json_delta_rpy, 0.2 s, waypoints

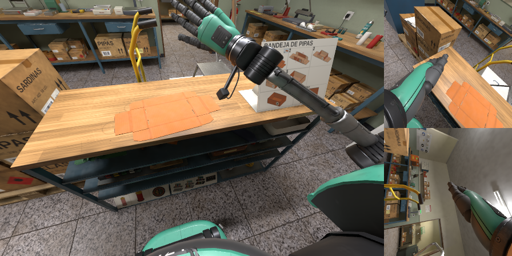R 588 -180 1179, 98 -9 -18, 18 81 56, 28, tips 56 104 74, 27 141 101, 4 154 102, -18 145 97, -39 120 89. L 461 228 1177, 54 -57 -61, -51 -81 30, 28, tips 55 -104 74, 26 -141 100, 5 -153 102, -18 -145 98, -40 -121 88. Base. Camera 132 -22 1298, 63 -19 -75, -26 -96 3

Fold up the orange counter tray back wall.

{"right": {"position": {"x": -4.0, "y": -22.7, "z": -74.1}, "rotation": {"roll": 11.6, "pitch": 21.0, "yaw": -4.4}, "grip": 0.29, "index": {"index_x": 0.4, "index_y": 2.8, "index_z": -3.8}, "middle": {"middle_x": -0.2, "middle_y": -0.2, "middle_z": 0.2}, "little": {"little_x": -0.5, "little_y": 1.9, "little_z": -3.5}}, "left": {"position": {"x": -0.1, "y": -0.1, "z": -0.1}, "index": {"index_x": 0.8, "index_y": -1.9, "index_z": -2.7}, "middle": {"middle_x": 0.1, "middle_y": 0.0, "middle_z": -0.1}, "ring": {"ring_x": -0.5, "ring_y": 0.1, "ring_z": 0.0}, "little": {"little_x": 0.0, "little_y": -1.6, "little_z": -3.0}}, "base": {"forward": -0.1, "left": 0.0, "turn_left": 0.0}}
